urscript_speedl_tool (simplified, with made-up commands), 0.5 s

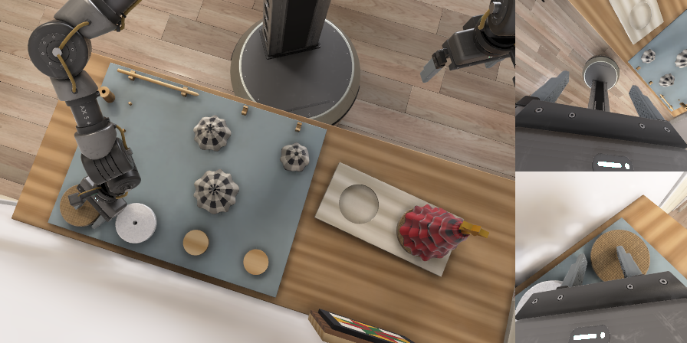R -424 1138 70, -58 70 -40, -67 -14 73, 55. L 363 773 312, 0 100 0, -97 0 -23, 110. Base. Camera 1182, 0 99 16, 100 0 0

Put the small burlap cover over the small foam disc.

right: speedl(in_tool([-0.002, -0.001, 0.003, 0.00, 0.00, 0.00]), a=5)
right: rq_move(127)
left: speedl(in_tool([0.000, 0.000, 0.000, 0.00, 0.00, 0.00]), a=5)
left: rq_move(0)
set_base([0.000, 0.000, 0.000])
